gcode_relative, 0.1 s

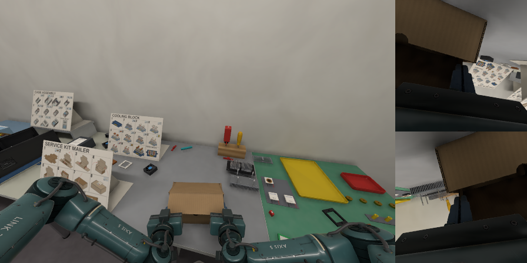R 434 -97 104, 91 -1 -42, 4 100 6, 2. L 433 114 102, 91 3 -42, -6 100 -6, 2. Base. Camera 120 1 642, 86 1 -50, 1 -100 0

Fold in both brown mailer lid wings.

T1 G91 G1 X3.6 Y-1.4 Z10.5 A-1.0 B4.7 C0.8 S0.0
T2 G91 G1 X3.2 Y0.8 Z11.0 A0.7 B5.0 C-1.0 S0.0
